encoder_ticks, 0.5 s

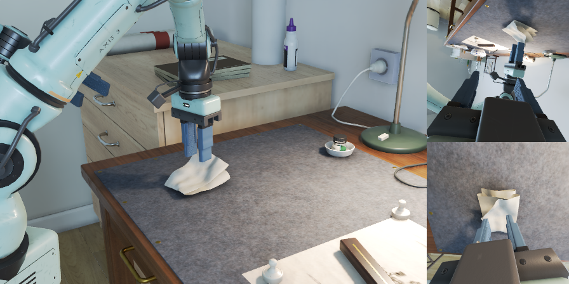R joints 41 23 36 104 -42 52 43, 352 -311 71, 0 -1 -100, -46 -89 1, 32. L joints 3 31 21 106 48 51 56, 320 -99 195, -19 -91 -38, 98 -21 0, 70. Torso joints 280. Camera -534 -608 464, 89 26 -37, 27 -96 -3
2519,2313,2463,3233,1569,2645,2534,32,2077,2406,2289,3256,2597,2628,2685,70,280

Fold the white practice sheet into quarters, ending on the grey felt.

2505,2393,2430,3223,1499,2596,2649,32,2077,2407,2289,3256,2597,2628,2685,70,280
